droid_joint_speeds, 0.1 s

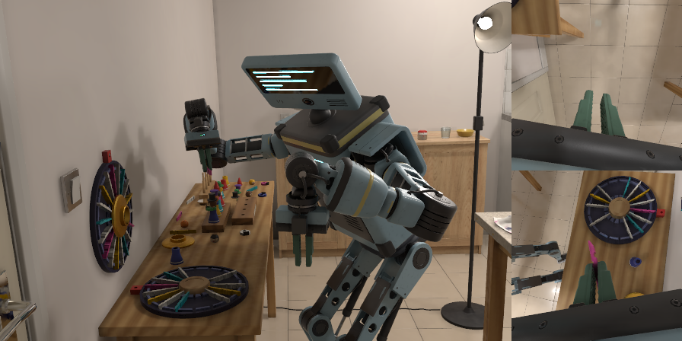R joints 102 44 -39 113 -77 102 -15, 457 -169 308, 5 49 -87, 99 -11 -1, 6. L joints 89 71 -39 103 85 -113 76, 457 463 213, 0 0 -100, -77 64 0, 13. Torso joints 372. Base. Camera 989 1428 678, -39 -89 -23, -91 41 -5

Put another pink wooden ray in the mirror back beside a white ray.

[0.18, -0.59, -0.29, -0.47, -0.33, -0.08, -0.06, 1.00, 0.00, -0.01, 0.00, -0.01, -0.01, 0.00, 0.00, 0.88, 0.000, 0.000, 0.000, 0.00]
